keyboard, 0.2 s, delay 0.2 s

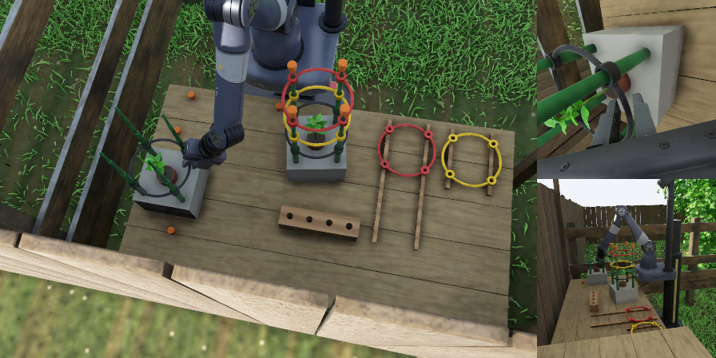R -328 1239 493, -61 79 -4, 79 61 5, 19. Base. Camera 2087, -8 94 33, 100 8 0

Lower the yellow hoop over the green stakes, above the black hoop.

> d10 r13 w1
